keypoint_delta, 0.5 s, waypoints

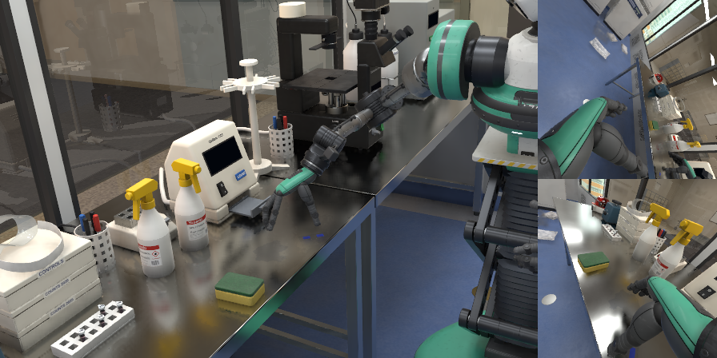R 5 688 1296, -1 95 -30, -99 -5 -13, 96, tips 15 -12 123, 21 104 125, 4 106 125, -13 107 122, -28 104 102. L 422 544 945, -81 13 57, 50 -37 78, 96, tips 15 12 123, 21 -106 124, 4 -106 125, -13 -107 122, -28 -104 102. Camera 764, -3 40 92, 100 8 0

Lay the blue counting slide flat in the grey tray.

R510497518514499528517512512t500500500i500501500l500501499 L500501500501499500501498500
